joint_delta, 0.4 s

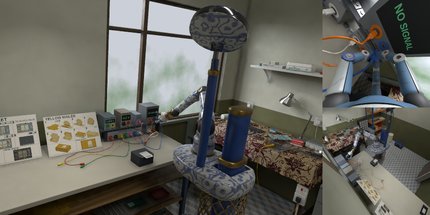R joints 45 56 39 98 -4 -17 26, 735 -131 144, 84 5 -54, 31 -86 40, 12, tips 0 -17 146, 6 4 142, -16 9 146. Torso joints 527. Base. Camera -876 1141 818, 75 -61 -26, -61 -79 9

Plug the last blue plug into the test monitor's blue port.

R501505503495497498500488t499514493i499499499m513484490 B500500500
